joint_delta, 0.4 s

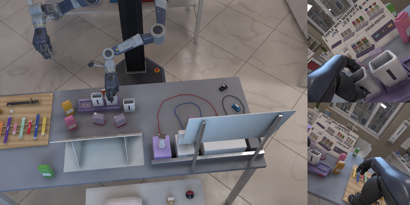R joints 97 63 -52 104 81 -76 -3, 434 -455 273, 31 14 -94, 95 -4 30, 62, tips 15 8 124, 23 85 125, 6 85 125, -10 40 66, -21 39 60. L joints -15 75 -89 52 23 -70 85, 629 -139 97, 29 3 -96, -96 -3 -29, 37, tips 15 -16 125, 24 -68 125, 6 -69 125, -10 -43 55, -22 -41 51. Torso joints 560. Base. Camera 1639 39 1520, -55 4 -83, 8 100 -1

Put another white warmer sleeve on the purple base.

R492495506504491494506505t500497500i500503500m500503500r500500499l500500500 L504512509511507487488507t500504500i500496500m500496500r500500500l500500500
